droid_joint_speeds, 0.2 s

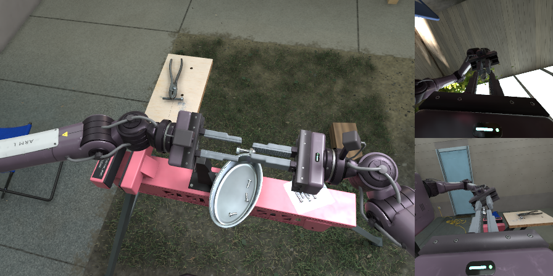R joints -38 116 11 111 47 54 -75, 450 -141 369, 0 100 0, 100 0 0, 12. L joints 86 48 -94 114 3 24 62, 450 -94 370, -1 -100 0, 93 -1 38, 25. Torso joints 717. Camera 191 -131 878, 47 16 -87, 22 -97 -6

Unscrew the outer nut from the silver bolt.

[-0.07, -0.24, 0.25, 0.04, -0.43, 0.09, 2.00, 1.00, 0.20, -0.02, -0.29, -0.01, 0.22, 0.01, -2.11, 0.77, 0.005]
